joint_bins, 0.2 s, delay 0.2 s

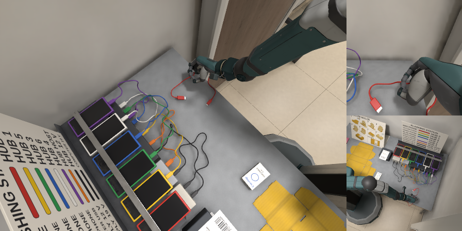R joints -17 74 87 -32 52, 683 232 61, 23 57 -79, 93 -37 0, 0, tips 17 36 106, 20 50 108, 7 44 66. Torso joints 814. Base. Camera 415 501 719, 27 -16 -95, -64 -77 -5

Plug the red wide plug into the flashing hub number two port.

127 124 141 119 129 0 128 128 128 128 128 128 128 128 128 128 128 128 128
